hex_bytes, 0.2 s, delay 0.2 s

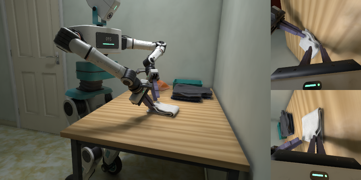R 97 307 942, 49 71 51, -49 71 -51, 6. L 132 283 1059, 16 77 -62, -19 64 75, 35. Base. Camera 1120, 0 22 98, 100 -2 0

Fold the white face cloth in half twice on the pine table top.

800800800800800800F2D7FE7D17C373A7FE804B45800800800
